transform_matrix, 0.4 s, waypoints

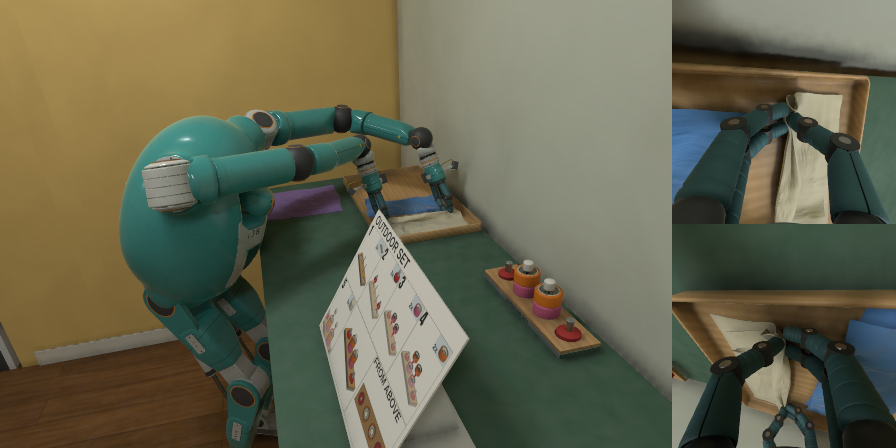R 442 262 28, 32 -17 -93, -38 88 -29, 0, tips 0 -8 144, 12 7 145, -12 8 146. L 631 344 30, 38 -21 -90, 36 -86 35, 0, tips 0 11 144, 12 -2 146, -12 -2 145. Base. Camera 692 -1062 667, -27 86 -43, 96 25 -9
right matrix: -0.868 -0.376 0.324 0.442 -0.444 0.880 -0.170 0.262 -0.221 -0.291 -0.931 0.028; gripper: 0.000; thumb: 0.000 -0.008 0.144; index: 0.012 0.007 0.145; middle: -0.012 0.008 0.146
left matrix: 0.853 0.359 0.378 0.631 0.457 -0.863 -0.213 0.344 0.250 0.355 -0.901 0.030; gripper: 0.000; thumb: 0.000 0.011 0.144; index: 0.012 -0.002 0.146; middle: -0.012 -0.002 0.145
base: 0.000 0.000 0.000

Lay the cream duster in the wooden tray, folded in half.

right matrix: -0.869 -0.376 0.321 0.441 -0.443 0.880 -0.170 0.263 -0.219 -0.290 -0.932 0.031; gripper: 0.014; thumb: 0.000 -0.017 0.146; index: 0.012 0.017 0.147; middle: -0.012 0.017 0.147
left matrix: 0.851 0.360 0.382 0.631 0.460 -0.863 -0.211 0.344 0.253 0.355 -0.900 0.032; gripper: 0.018; thumb: 0.000 0.018 0.146; index: 0.012 -0.018 0.147; middle: -0.012 -0.018 0.146
